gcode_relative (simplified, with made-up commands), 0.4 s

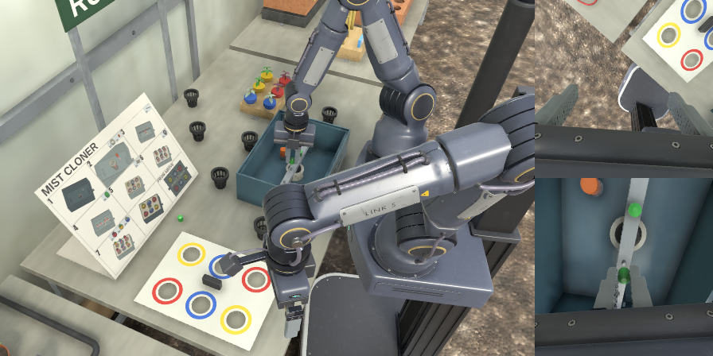R 341 -179 105, 0 0 -100, -100 0 0, 14. L 320 401 325, 0 0 -100, 35 -94 0, 110. Base. Camera 312 792 1025, 7 -69 -72, -99 -13 3

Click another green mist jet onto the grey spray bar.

T1 G91 G1 X-0.3 Y-0.6 Z-22.5 A0.0 B0.0 C0.0 S0.0
T2 G91 G1 X0.4 Y0.0 Z-0.1
